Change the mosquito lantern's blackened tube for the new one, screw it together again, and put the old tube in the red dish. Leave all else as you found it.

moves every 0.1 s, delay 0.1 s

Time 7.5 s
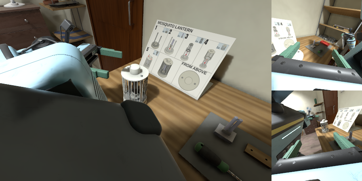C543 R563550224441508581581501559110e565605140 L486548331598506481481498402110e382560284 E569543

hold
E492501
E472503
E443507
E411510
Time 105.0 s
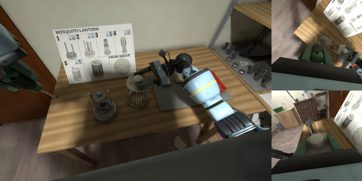C553 R501606344407531480479500598066e586603288 L439553295489594533575486565032e377508240 E488552

R498479500500500498500
R495475498501500496497
R489481494502500492500e498493509
R482490491502500488500
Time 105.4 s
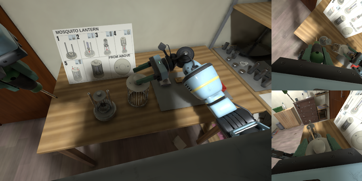C553 R499597344409535480479500598063e586600291 L439553295489594533575486565032e377508241 E488552

R476495489503500485500
R475498488504500483495
R475501487503500482500
R475501488503500482500
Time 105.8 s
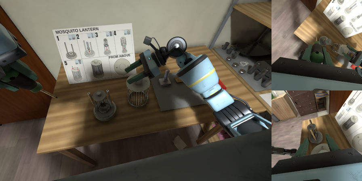C553 R489595338420557483479500598058e581594298 L439553295489594533575486565032e377508240 E488552

R474500488504500482500
R475499488504500483495
R475499487503500483500
R476499487503500482500
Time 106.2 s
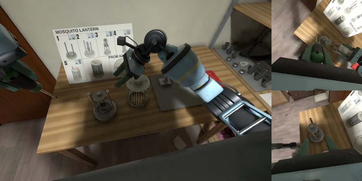C553 R478595333437577487479500598053e570586305 L439553295489594533575486565032e377508240 E488552

R477499488504500482500
R479499489503499484497
R484499492502500488500
R490499495502500493500
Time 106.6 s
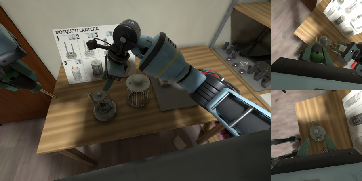C553 R468595327459591491479500598050e556577309 L439553295489594533575486565032e377508240 E488552

R496500498501500497500
R499500499500500499500
hold
hold
